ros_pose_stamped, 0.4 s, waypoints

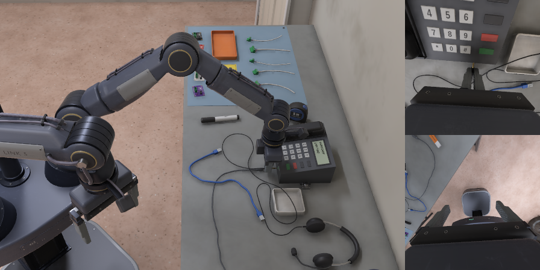R 445 29 1130, 0 0 -100, 0 -100 0, 110. L 462 574 830, 0 0 -100, 71 -71 0, 5. Camera 919 -198 1888, -48 50 -72, 72 69 0
right_pose: {position: {x: 0.4448, y: 0.0292, z: 1.1300}, orientation: {x: 1.000, y: 0.000, z: -0.001, w: 0.001}}
right_gripper: {position: 0.1100}
left_pose: {position: {x: 0.4617, y: 0.5743, z: 0.8305}, orientation: {x: -0.924, y: -0.383, z: 0.001, w: 0.001}}
left_gripper: {position: 0.0048}

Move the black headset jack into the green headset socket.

right_pose: {position: {x: 0.4446, y: 0.0290, z: 1.1300}, orientation: {x: 1.000, y: 0.000, z: 0.000, w: 0.000}}
left_pose: {position: {x: 0.4641, y: 0.5769, z: 0.8298}, orientation: {x: -0.924, y: -0.383, z: 0.000, w: -0.003}}
left_gripper: {position: 0.0000}
